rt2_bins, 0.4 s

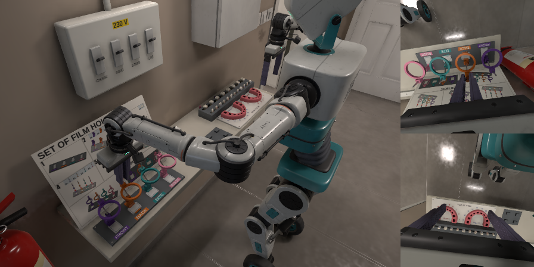R 290 -200 222, 0 0 -100, 0 100 0, 128. L 415 623 154, 21 -1 -98, 1 100 0, 12. Base. Camera -111 930 795, 45 -63 -63, -81 -59 2

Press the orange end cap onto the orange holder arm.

0 128 128 128 128 128 128 0 128 128 127 128 128 128 201 128 128 128
